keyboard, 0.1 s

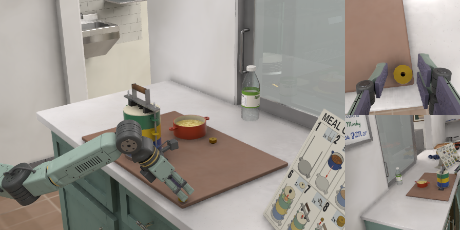R -1 732 1326, 53 80 29, 48 0 -88, 40. Base. Camera 1819, -1 36 93, 100 3 0

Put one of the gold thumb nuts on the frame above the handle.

> f5
